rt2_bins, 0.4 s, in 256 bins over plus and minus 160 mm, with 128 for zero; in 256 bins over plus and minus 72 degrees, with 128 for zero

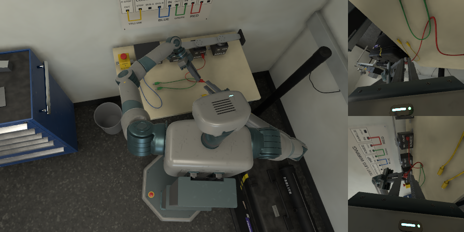R 521 -103 134, 75 62 -23, -36 10 -93, 28. L 564 -47 136, -44 -63 -63, 89 -25 -38, 12. Base. Camera -160 185 1395, 35 -7 -93, 2 -100 8

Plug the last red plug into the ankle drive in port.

0 137 135 125 129 127 128 199 128 128 128 128 128 128 255 128 128 128
